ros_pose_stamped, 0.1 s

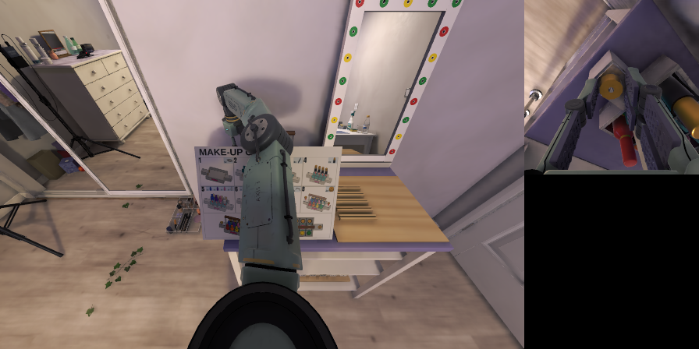R 906 102 71, -1 -12 -99, 69 -72 8, 30. Base. Camera 238 0 553, 72 0 -70, 1 -100 0
pose: {position: {x: 0.9062, y: 0.1021, z: 0.0710}, orientation: {x: 0.928, y: 0.368, z: -0.026, w: 0.052}}
gripper: {position: 0.0296}
base: {forward: 0.0000, left: 0.0000, turn_left: 0.000}

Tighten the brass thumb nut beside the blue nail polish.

pose: {position: {x: 0.9062, y: 0.1020, z: 0.0741}, orientation: {x: 0.927, y: 0.372, z: -0.026, w: 0.052}}
gripper: {position: 0.0384}
base: {forward: -0.0001, left: 0.0000, turn_left: 0.000}
